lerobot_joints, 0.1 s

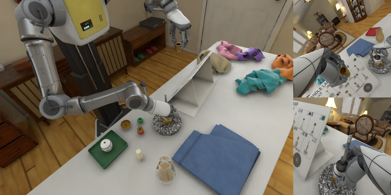R joints 21 33 -40 102 33 -52 44, 615 -128 880, -8 40 -91, 98 19 0, 48, tips 13 16 134, 26 80 136, 7 81 135, -11 44 67. L joints 67 53 -68 131 45 -80 76, 586 84 1145, 0 0 -100, -96 30 0, 20, tips 16 -32 134, 26 -70 135, 7 -68 135, -11 -47 60. Torso joints 865. Camera 848 -564 1492, -44 56 -70, 85 51 -12
{"right_j1.pos": 20.7, "right_j2.pos": 33.2, "right_j3.pos": -39.6, "right_j4.pos": 101.8, "right_j5.pos": 33.5, "right_j6.pos": -51.6, "right_j7.pos": 44.1, "right_grip.pos": 46, "right_thumb_x.pos": 13.0, "right_thumb_y.pos": 16.3, "right_thumb_z.pos": 133.9, "right_index_x.pos": 26.0, "right_index_y.pos": 79.8, "right_index_z.pos": 135.5, "right_middle_x.pos": 6.6, "right_middle_y.pos": 81.0, "right_middle_z.pos": 135.3, "right_ring_x.pos": -10.6, "right_ring_y.pos": 43.7, "right_ring_z.pos": 66.8, "left_j1.pos": 67.5, "left_j2.pos": 53.0, "left_j3.pos": -68.4, "left_j4.pos": 130.6, "left_j5.pos": 44.9, "left_j6.pos": -80.1, "left_j7.pos": 75.8, "left_grip.pos": 20, "left_thumb_x.pos": 15.6, "left_thumb_y.pos": -32.4, "left_thumb_z.pos": 133.6, "left_index_x.pos": 26.1, "left_index_y.pos": -70.3, "left_index_z.pos": 134.6, "left_middle_x.pos": 7.4, "left_middle_y.pos": -67.5, "left_middle_z.pos": 134.9, "left_ring_x.pos": -10.9, "left_ring_y.pos": -46.8, "left_ring_z.pos": 60.3, "t1.pos": 864.8}

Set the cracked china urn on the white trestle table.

{"right_j1.pos": 21.0, "right_j2.pos": 33.8, "right_j3.pos": -39.2, "right_j4.pos": 103.2, "right_j5.pos": 33.8, "right_j6.pos": -52.8, "right_j7.pos": 44.7, "right_grip.pos": 32, "right_thumb_x.pos": 14.0, "right_thumb_y.pos": 34.3, "right_thumb_z.pos": 130.9, "right_index_x.pos": 24.7, "right_index_y.pos": 69.1, "right_index_z.pos": 133.7, "right_middle_x.pos": 6.5, "right_middle_y.pos": 71.2, "right_middle_z.pos": 133.2, "right_ring_x.pos": -10.6, "right_ring_y.pos": 44.2, "right_ring_z.pos": 63.8, "left_j1.pos": 67.5, "left_j2.pos": 53.1, "left_j3.pos": -68.4, "left_j4.pos": 130.7, "left_j5.pos": 44.9, "left_j6.pos": -80.1, "left_j7.pos": 75.8, "left_grip.pos": 5, "left_thumb_x.pos": 8.6, "left_thumb_y.pos": -50.8, "left_thumb_z.pos": 127.6, "left_index_x.pos": 23.7, "left_index_y.pos": -58.9, "left_index_z.pos": 131.3, "left_middle_x.pos": 7.0, "left_middle_y.pos": -61.4, "left_middle_z.pos": 132.3, "left_ring_x.pos": -10.9, "left_ring_y.pos": -46.9, "left_ring_z.pos": 60.3, "t1.pos": 864.9}
